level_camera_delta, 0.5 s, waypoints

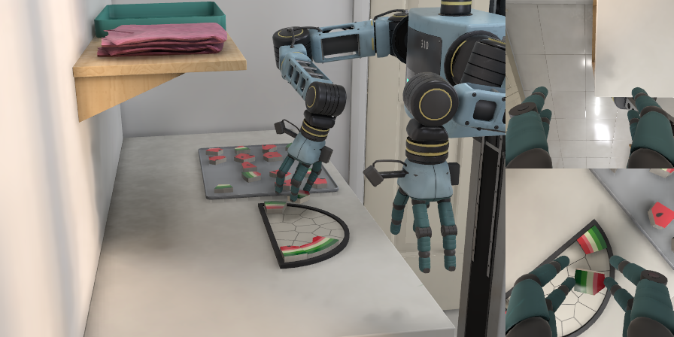R 82 530 1444, -29 94 18, 54 0 84, 55, tips 19 -35 131, 19 35 131, -19 29 133, -19 -30 133. L 244 440 945, 0 100 0, -12 0 99, 112, tips 19 66 131, 19 -66 131, -19 -66 131, -19 66 131. Base. Camera 602, -1 32 95, 100 2 0

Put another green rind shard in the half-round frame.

R539500405500367499500t500500500i500500500m500487497r500513498 L500500500500500500500 B500500500
